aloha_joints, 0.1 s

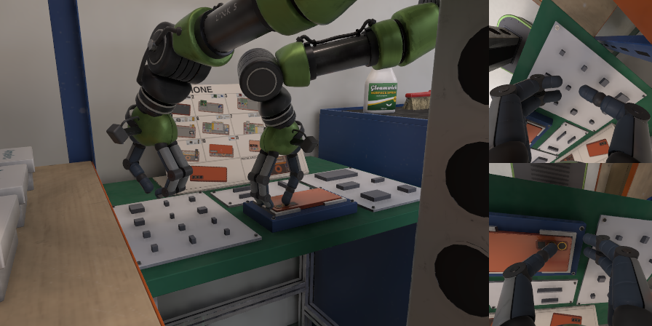R joints -62 3 75 -21 -103 -40, 269 80 49, -2 12 -99, -21 97 13, 39, tips 0 -29 146, 12 27 147, -12 27 147. L joints 16 -32 109 -14 -39 -159, 296 300 85, 0 0 -100, 87 49 0, 22, tips 0 20 130, 12 -19 131, -12 -19 131. Torso joints 824. Base. Camera -282 428 271, 87 -44 -23, -46 -89 -2
[0.279, -0.554, 1.901, -0.243, -0.677, -2.766, 0.18, 0.000, 0.020, 0.130, 0.012, -0.019, 0.131, -0.012, -0.019, 0.131, -1.088, 0.055, 1.306, -0.368, -1.800, -0.700, 0.31, 0.000, -0.029, 0.146, 0.012, 0.027, 0.147, -0.012, 0.027, 0.147, 0.824, 0.000, 0.000, 0.000]

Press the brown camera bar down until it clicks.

[0.279, -0.555, 1.902, -0.245, -0.677, -2.765, 0.18, 0.000, 0.021, 0.130, 0.012, -0.019, 0.131, -0.012, -0.019, 0.130, -1.084, 0.034, 1.371, -0.364, -1.829, -0.718, 0.33, 0.000, -0.031, 0.147, 0.012, 0.027, 0.147, -0.012, 0.028, 0.147, 0.824, 0.000, 0.000, 0.000]
